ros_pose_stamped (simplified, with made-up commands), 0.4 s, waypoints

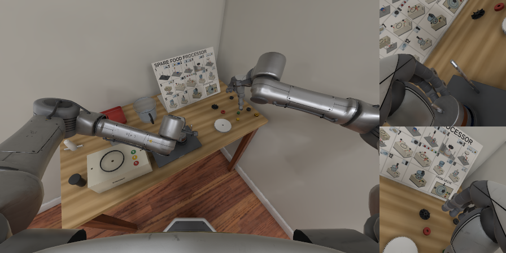R 641 -202 243, 0 0 -100, 98 20 0, 104, tips 9 -10 133, 25 112 135, 6 113 135, -11 113 131. L 560 44 76, 1 1 -100, -100 5 -1, 44, tips 13 -19 134, 26 -79 135, 7 -80 135, -11 -47 60. Base. Head 0 52. Camera 132 -1 685, 62 0 -79, 0 -100 0
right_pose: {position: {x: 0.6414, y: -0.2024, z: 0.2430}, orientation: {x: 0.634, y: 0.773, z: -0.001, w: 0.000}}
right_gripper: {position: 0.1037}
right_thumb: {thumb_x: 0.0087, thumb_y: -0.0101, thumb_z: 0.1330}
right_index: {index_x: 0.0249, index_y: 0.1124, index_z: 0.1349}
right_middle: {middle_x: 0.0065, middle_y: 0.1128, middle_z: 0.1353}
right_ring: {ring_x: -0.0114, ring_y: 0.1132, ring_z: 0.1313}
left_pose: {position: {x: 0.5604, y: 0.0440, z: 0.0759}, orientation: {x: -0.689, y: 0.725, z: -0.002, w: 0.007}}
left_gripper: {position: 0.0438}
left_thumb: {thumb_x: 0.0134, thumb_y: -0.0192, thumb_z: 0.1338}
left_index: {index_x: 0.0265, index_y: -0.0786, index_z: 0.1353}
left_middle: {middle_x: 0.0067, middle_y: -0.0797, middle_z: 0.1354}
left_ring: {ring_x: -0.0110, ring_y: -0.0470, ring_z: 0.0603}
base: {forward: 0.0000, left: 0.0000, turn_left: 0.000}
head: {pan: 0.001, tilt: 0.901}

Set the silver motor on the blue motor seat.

right_pose: {position: {x: 0.6412, y: -0.2027, z: 0.2430}, orientation: {x: 0.633, y: 0.774, z: 0.000, w: 0.003}}
right_thumb: {thumb_x: 0.0088, thumb_y: -0.0099, thumb_z: 0.1331}
right_index: {index_x: 0.0249, index_y: 0.1122, index_z: 0.1349}
right_middle: {middle_x: 0.0065, middle_y: 0.1127, middle_z: 0.1354}
right_ring: {ring_x: -0.0114, ring_y: 0.1131, ring_z: 0.1314}
left_pose: {position: {x: 0.5606, y: 0.0430, z: 0.0714}, orientation: {x: -0.684, y: 0.729, z: -0.004, w: 0.006}}
left_gripper: {position: 0.0291}
left_thumb: {thumb_x: 0.0134, thumb_y: -0.0442, thumb_z: 0.1278}
left_index: {index_x: 0.0240, index_y: -0.0670, index_z: 0.1331}
left_middle: {middle_x: 0.0068, middle_y: -0.0667, middle_z: 0.1313}
left_ring: {ring_x: -0.0109, ring_y: -0.0464, ring_z: 0.0602}
base: {forward: -0.0004, left: 0.0003, turn_left: 0.001}
